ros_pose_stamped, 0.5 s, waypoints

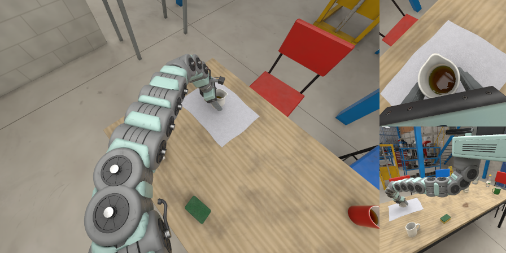R 761 159 806, 27 -42 -87, -84 -55 1, 75. Base. Camera 271 32 1536, 36 22 -91, 53 -85 0
pose: {position: {x: 0.7613, y: 0.1589, z: 0.8064}, orientation: {x: 0.851, y: -0.458, z: 0.226, w: 0.125}}
gripper: {position: 0.0747}
base: {forward: 0.0000, left: 0.0000, turn_left: 0.000}

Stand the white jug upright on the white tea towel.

pose: {position: {x: 0.7613, y: 0.1596, z: 0.7809}, orientation: {x: 0.851, y: -0.459, z: 0.226, w: 0.120}}
gripper: {position: 0.0648}
base: {forward: -0.0001, left: -0.0002, turn_left: 0.000}
